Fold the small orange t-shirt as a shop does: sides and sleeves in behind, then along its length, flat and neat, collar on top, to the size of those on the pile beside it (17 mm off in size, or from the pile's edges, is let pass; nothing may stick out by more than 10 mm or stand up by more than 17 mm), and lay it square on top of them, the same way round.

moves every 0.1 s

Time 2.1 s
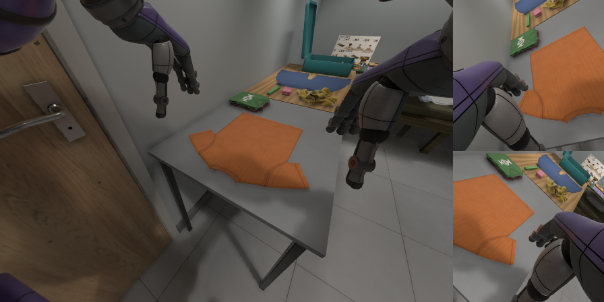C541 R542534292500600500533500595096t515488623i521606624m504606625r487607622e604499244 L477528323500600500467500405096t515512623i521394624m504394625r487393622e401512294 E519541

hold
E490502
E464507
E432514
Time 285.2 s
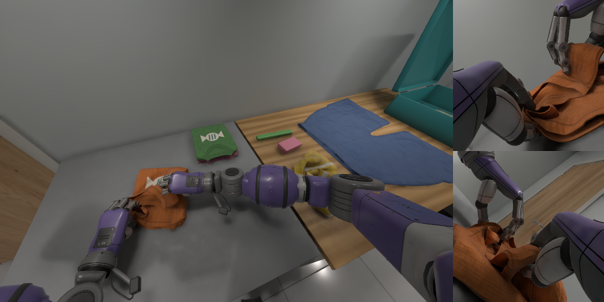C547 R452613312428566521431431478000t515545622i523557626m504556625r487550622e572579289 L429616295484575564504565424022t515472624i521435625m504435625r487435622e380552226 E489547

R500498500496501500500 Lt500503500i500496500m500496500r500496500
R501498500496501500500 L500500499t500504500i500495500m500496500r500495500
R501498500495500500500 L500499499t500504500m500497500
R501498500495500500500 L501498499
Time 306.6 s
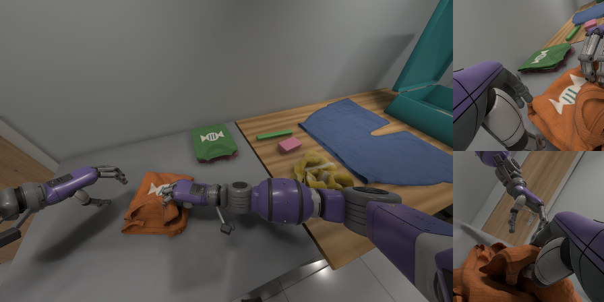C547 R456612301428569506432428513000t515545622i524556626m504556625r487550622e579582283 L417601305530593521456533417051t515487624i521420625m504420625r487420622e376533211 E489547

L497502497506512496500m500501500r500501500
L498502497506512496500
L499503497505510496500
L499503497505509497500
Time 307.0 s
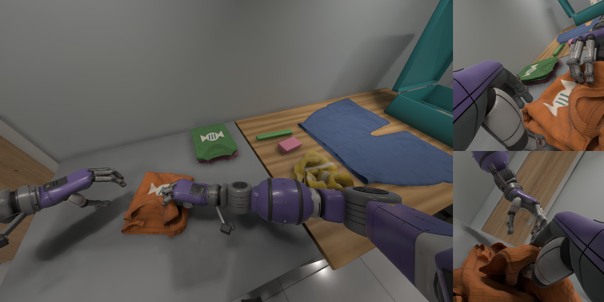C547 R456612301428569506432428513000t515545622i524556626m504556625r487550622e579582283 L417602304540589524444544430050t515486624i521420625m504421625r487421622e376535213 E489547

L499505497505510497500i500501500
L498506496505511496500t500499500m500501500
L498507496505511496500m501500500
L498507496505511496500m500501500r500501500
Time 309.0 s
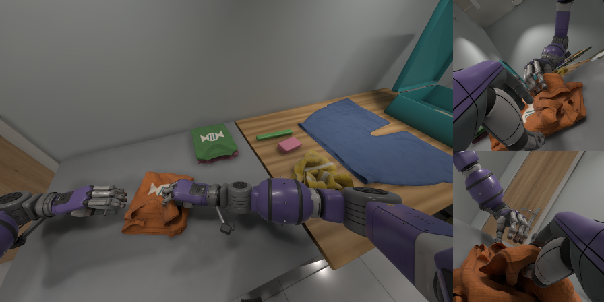C547 R456613301428569506432428513000t515545622i524556626m504556625r487550622e579582283 L416613298568572515430569484044t515483624i521424625m504424625r487422622e387567228 E489547

hold
hold
L500499499500499500500
L501499497500497500500
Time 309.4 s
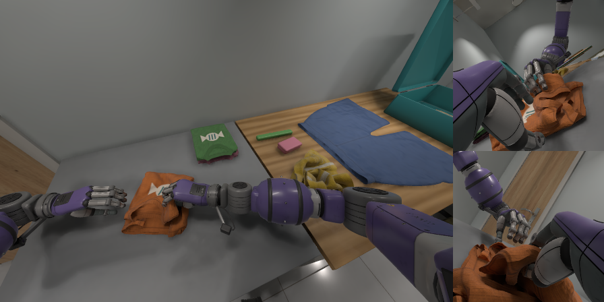C547 R456613301428569506432428513000t515545622i524556626m504556625r487550622e579582283 L416613297568572516430570484045t515483624i521423625m504424625r487422622e387567227 E489547

L501499495499493500500e497500481
L502498493499490500500e497501473
L502497492500489500500e497498469
L503497491501487500500e497495466
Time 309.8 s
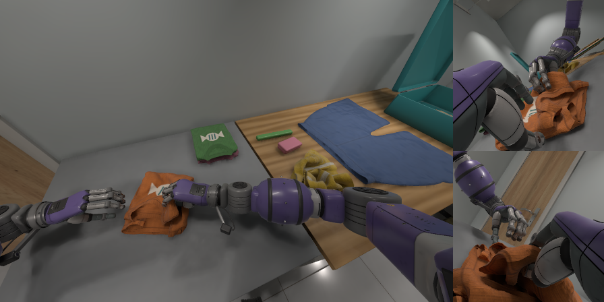C547 R456613301428569506432428513000t515545622i524556626m504556625r487550622e579582283 L417612295565572525433569473045t515483624i521423625m504424625r487422622e386567217 E489547

L504497490501486500500e498493465
L504497490500486500500e499493466
L504498491500486500500e501495468
L504499493500486500500e505498470
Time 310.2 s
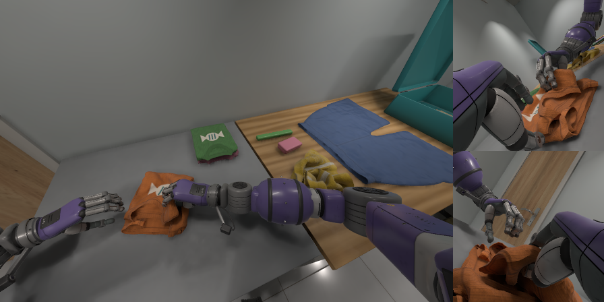C547 R456613301428569506432428513000t515545622i524556626m504556625r487550622e579582283 L418611292558572537439569461045t515483624i521423625m504424625r487422622e385564202 E489547

R500500500 L504500494500486500500e508502471
L504501494500486499500r500501500e512506471
L505501494500485499500e516510469
L506501494501484500500t500499500m500501500e519511469
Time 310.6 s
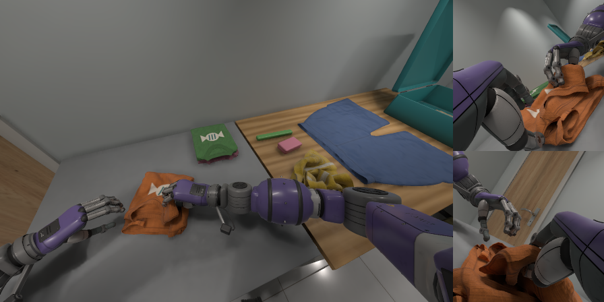C547 R456613301428569506432428513000t515545622i524556626m504556625r487550622e578582283 L420611289548572550450569447045t515483624i521423625m504424625r487423622e390566190 E489547

L506502494500484500500i500501500e523513469
L506501495500485500500i499500500r500501500e525514472
L505501496500486500500i500501500e524513477
L505502497501488500500e522512481
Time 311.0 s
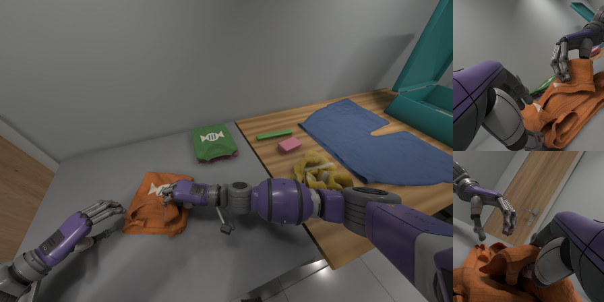C547 R456613301428569506432428513000t515545622i524556626m504556625r487550622e578582283 L422612288536572559463569438043t515482624i521424625m504424625r487424622e400571178 E489547

L504502499501491500500e516508488
L504502500500494500500e509505494
L504501503
L504502505
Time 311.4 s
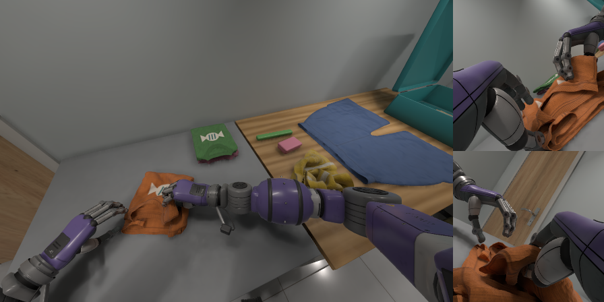C547 R456613301428569506432428513000t515545622i524556626m504556625r487550622e578582283 L423612288531572562468569436043t515482624i521424625m504424625r487424622e404573174 E489547

L505502507
L505503509
L505502510
L504502509
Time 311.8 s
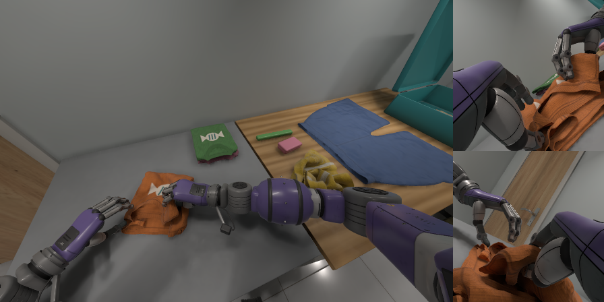C547 R456613301428569506432428513000t515545622i524556626m504556625r487550622e579582283 L425613292531572562468569436043t515482624i521424625m504424625r487424622e403575177 E489547

L504501509
L505501510
L505500510
L504500510
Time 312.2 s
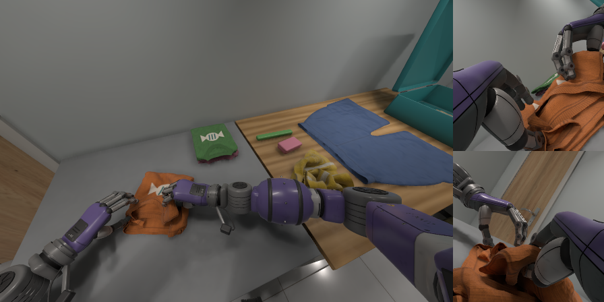C547 R456613301428569506432428513000t515545622i524556626m504556625r487550622e579582283 L427614296531572562468569436043t515482624i521424625m504424625r487424622e402577181 E489547

L504500510
L504500509
L503500506
L502500504
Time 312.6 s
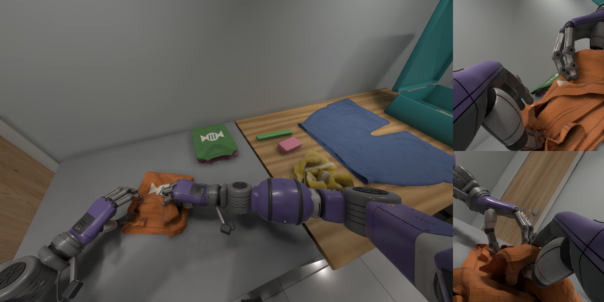C547 R456613301428569506432428513000t515545622i524556626m504556625r487550622e579582283 L429614300531572562468569436043t515482624i521424625m504424625r487424622e401578184 E489547

L501500502
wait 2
Lt500499500r500504500
L500501499t500493499i500504499m500502499r500506500
L499501499t500498500i500502500m500502500r500502500
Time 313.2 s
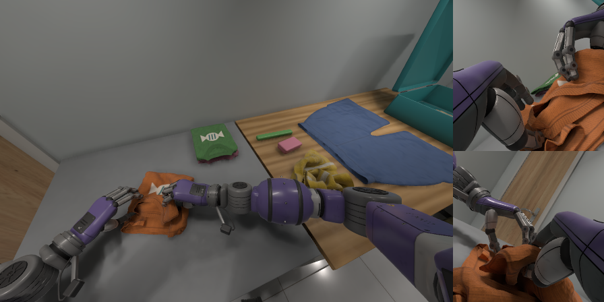C547 R456613301428569506432428513000t515545622i524556626m504556625r487550622e579582283 L429614300531572562468569436042t515482624i521424625m504424625r487426622e401578185 E489547

L499501499t500496500i500504500m500505500r500503500
L499501499t500497501i500503501
Li500504500m500505500r500505500
L499500498t499496500i500505500m500504500
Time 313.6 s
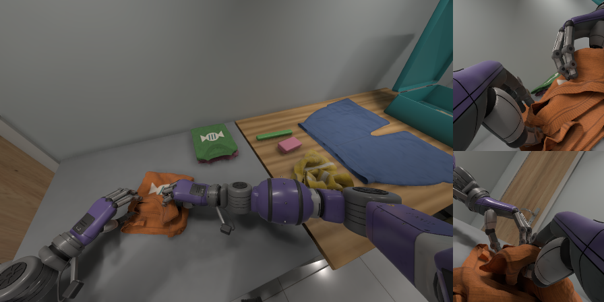C547 R456613301428569506432428513000t515545622i524556626m504556625r487550622e579582283 L429614300531572562468569436031t516476625i521430625m504430625r487431622e401578185 E489547

Lt500492498i500505499r500505500
L500501499t501482495i500510498m500505499r500505500
L500501499t500497500i500503500m500504500
L500501499t499501501i500502501m500504500
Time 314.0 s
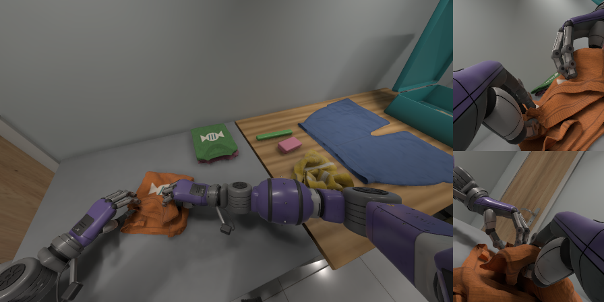C547 R456613301428569506432428513000t515545622i524556626m504556625r487550622e579582283 L428614299531572562468569436012t516464622i521438624m504435625r487437622e402578184 E489547

L499501498t500498500i500502500m500502500r500503500
Lt502481494i499511497m500506498r500504500
L499501499t503471488i499517494m501509497r500504500
L500501499m501508497r500503500
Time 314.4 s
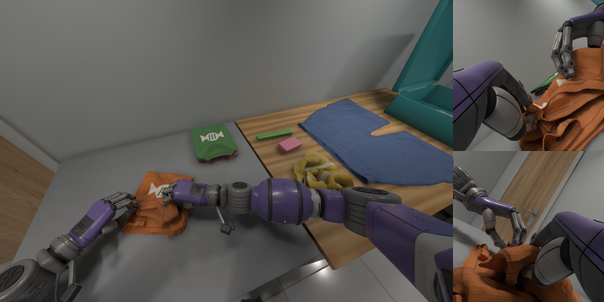C547 R456613301428569506432428513000t515545622i524556626m504556625r487550622e579582283 L428615298531572562468569436000t516457621i521442624m504441624r487441622e402578183 E489547

L500501499i500514495m500506498r500503500
Lt502482492r500503500
L499500500t502484493i499513495
Lt502483492i498515494m500506498r500502500
Lr500502500
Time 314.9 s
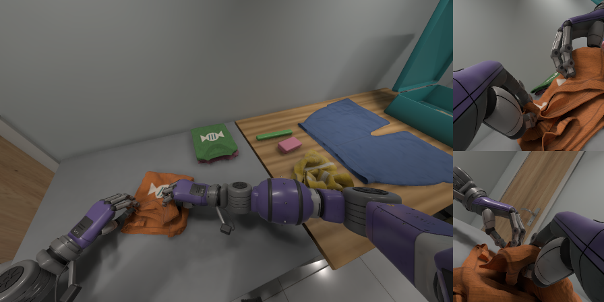C547 R456613301428569506432428513000t515545622i524556626m504556625r487550622e579582283 L428615298531572562468569436000t516455621i521441625m503444624r487445622e402578183 E489547

Lt502482491i499516494m501506498
Lt503480490i499517493m501507497
hold
Lt503479490i499518493r500501500
Li500518493
R500499500 L500499500
R500498500499500500500 L500498499t503478489i501519492m501508497r500501500
R501497500498500500500 L500496499499499499500
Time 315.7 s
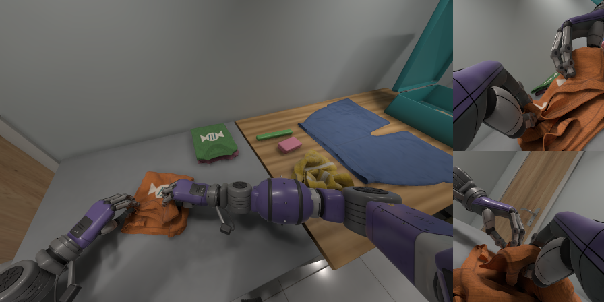C547 R456612301428569506432428513000t515545622i524556626m504556625r487550622e579582283 L428614298531572562468569436000t516455621i522441625m504444624r487447622e402578183 E489547

R501495501498500500500 L500494499
R500494501498500501500 L500492499498499499500m500508497r500501500
R500494501497500501500 L499491499498499498500t501478489e489487500
R501493501496500500500 L499490499498499498500e490488500
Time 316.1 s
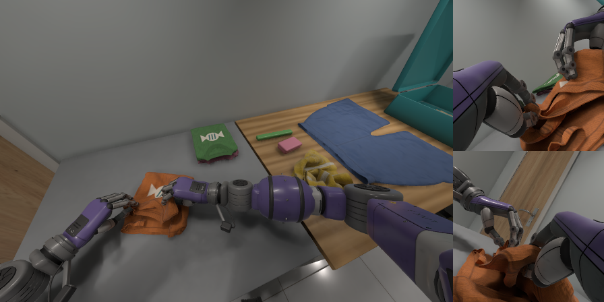C547 R456610301428569504432428515000t515545622i524556626m504556625r487550622e579581284 L428612298531573561470568434000t518455621i525442625m505445624r487448622e399574183 E489547

R501492502496500500500 L499490499498499498500e492489500
R501493502497500500500 L499490499
R501494502497500501500 L499491499499500498500
R500494501497500501500 L499492499498499498500i495519492
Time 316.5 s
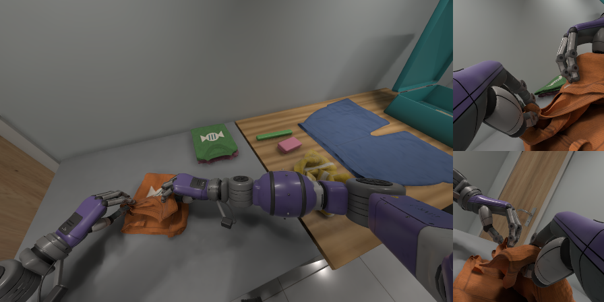C547 R457607302427569499433429520000t515545622i524556626m504556625r487550622e580578286 L427607297533573559473568432000t518455621i525442625m504445624r487448622e396570182 E489547

R500494501498500500500 L500493499
R500496501499500500500 L500495500499500499500
R501498501499500500500 L500497500i498520492e500500499
Lr500501500e502502499
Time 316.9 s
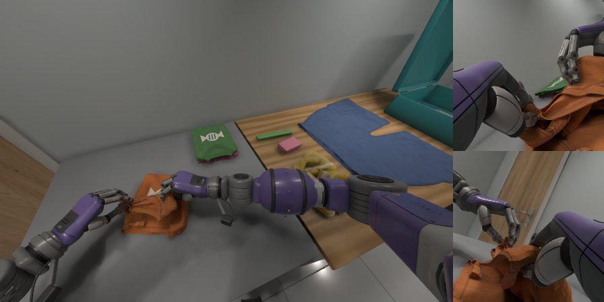C547 R457605302427568498433429521000t515545622i524556626m504556625r487550622e580577287 L427605297534574558474567430000t516455621i521441626m504445624r487448622e395568182 E489547

Lm500508497
Lt503477488
Li499520491m501508496
Li499521491
hold
Le505506498
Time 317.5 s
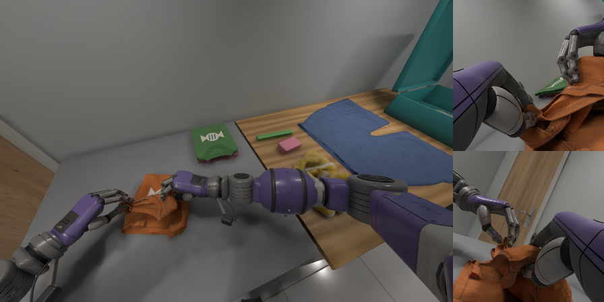C547 R457605302427568498433429521000t515546622i524556626m504556625r487550622e580577287 L427605297534574558474567430000t516455622i521442626m504446625r487449622e395568182 E489547

Le511512496
Le515516495
Le517518496
Le520521497
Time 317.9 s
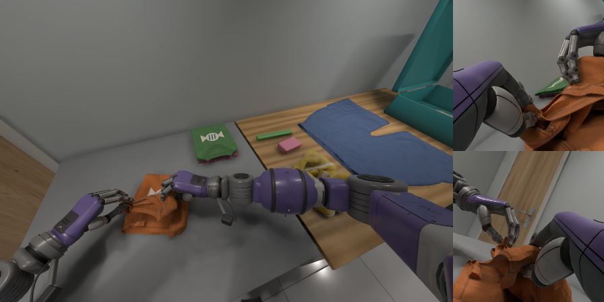C547 R457606302427568498433429521000t515546622i524556626m504556625r487550622e580577287 L427605297534574558474567430000t516455622i521442626m504446625r487449622e401575181 E489547

Le523523498
R500498501499501500500 L500498501499499500500e516515500
R500496502498501499500 L500496502498499500500e504505501
R501493503497500499500 L500492504497499499500
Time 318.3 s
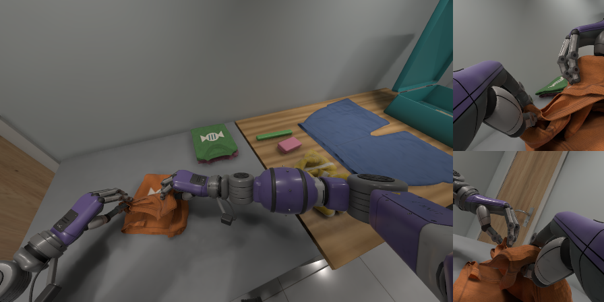C547 R457605302427568498433429523000t515546622i524556626m504556625r487550622e580576288 L427605297534575558475566429000t516455622i521442626m504446625r487449622e407581180 E489547

R502491505495501498500 L500489506495499498500
R502487507494501498500 L501485507494498498500
R501486508493501497500 L502483509493498498500
R502484510492501497500 L502481510492498497500
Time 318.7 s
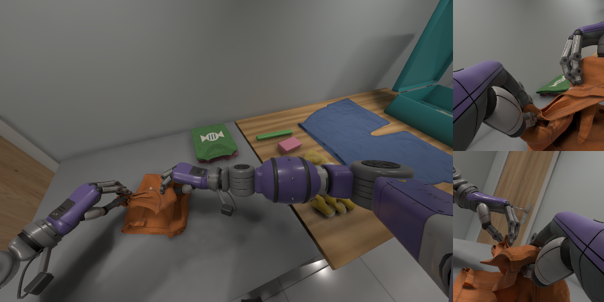C547 R458600305429570493431433528000t515546622i524556626m504556625r487550622e581569293 L428599299534578552478561424000t516455622i521442626m504446625r487449622e396571184 E489547

R502483511491502496500 L502480511491498497500
R502483511491502496500 L502480511491498497500
R501484510492501497500 L501480511491497497500
R501486510493501497500 L500482512492497497500
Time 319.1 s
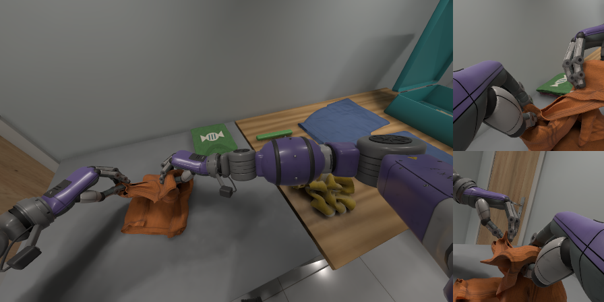C547 R459593309433573485428442539000t515546622i524556626m504556625r487550622e580557300 L429590304536583542483550415000t516455622i521442626m504446625r487449622e387562193 E489547

R500487511493501497500 L500485512493498497500
R499489511493501497500 L500487511494498498500
R499490511494501497500 L499487511494498498500
R499490511495502497500 L499488512494498499500
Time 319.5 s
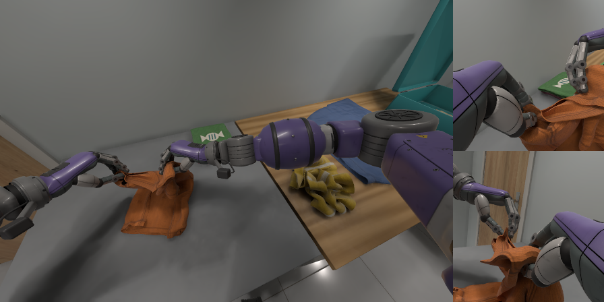C547 R458588313436573478427449546000t515546622i524556626m504556625r487550622e578547304 L429584309538586535487542410000t516455622i521442626m504446625r487449622e384559200 E489547

R498490512495502497500 L498488513494497499500
R497491513495502497500 L498489514494497499500
R496491514495501497500 L498489515494498499500
R496491514495501497500 L497489516494498498500
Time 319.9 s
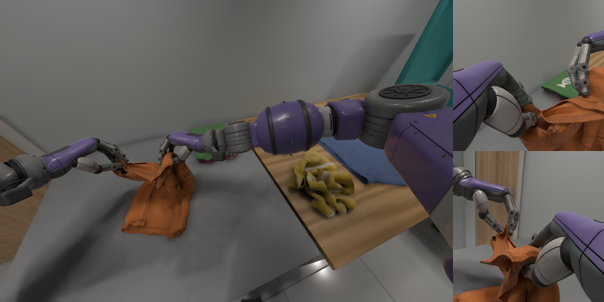C547 R457584319438574474426456551000t515546622i524556626m504556625r487550622e574537307 L428579315538588528491534406000t516455622i520442626m504446625r487449622e382558210 E489547

R496492515495501497500 L496490516494498498500
R496493515495502497500 L496491515495498499500
R495493515495502498500 L496491515495498499500
R494494515496501498500 L496493515495499499500
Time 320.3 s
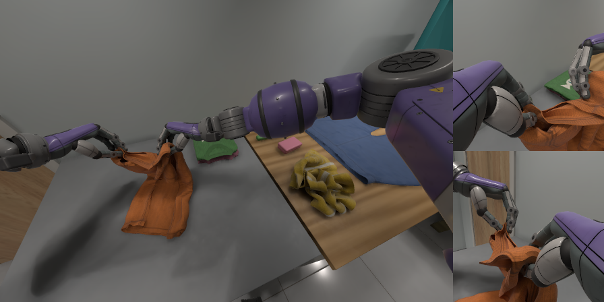C547 R456581324440575470426462555000t515545622i524556626m504556625r487550622e568527310 L427576320539589522494527404000t516455622i520442626m504446625r487449622e383560219 E489547

R494495516496501498500 L495494516495499500500
R495497515496501498500e485487502 L495496515496498500500
R495498515497501498500e485492502 L495497514497498499500
R494499516498501498500e483493502 L494498513497498500500
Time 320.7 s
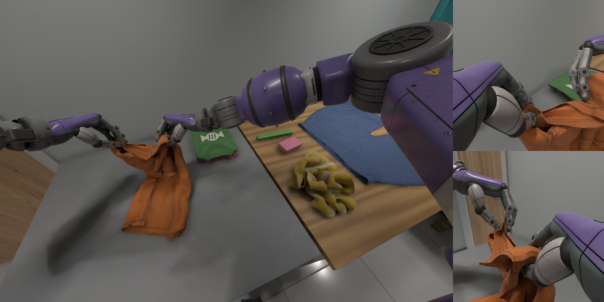C547 R453579331442574466425469559000t515545622i524556626m504556625r487550622e561520311 L424574328540590517496520402000t516455622i520442626m504446625r487449622e384562228 E489547

R493499517498501498500e481493502 L493499514497499500500
R492501518498501498500e480492501 L492500514498499500500
R491500519498501498500 L492500515498498500500
R490499520498502499500 L491499516498498501500
